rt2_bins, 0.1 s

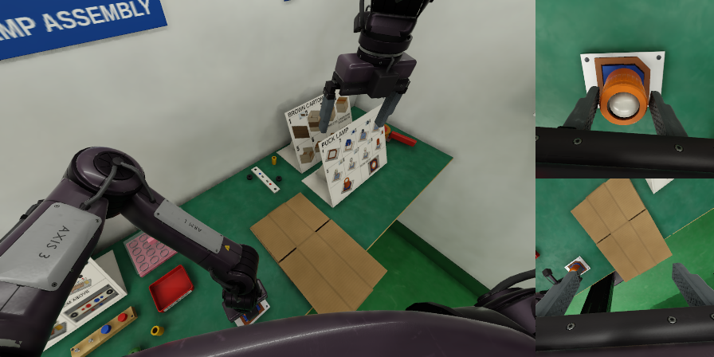R 445 -237 528, 0 0 -100, 0 -100 0, 110. L 234 28 56, 0 0 -100, 39 -92 0, 58. Base. Camera 131 -15 780, 62 -10 -78, -16 -99 0

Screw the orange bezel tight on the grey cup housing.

0 128 128 128 128 128 128 0 128 129 128 128 128 171 120 128 128 128
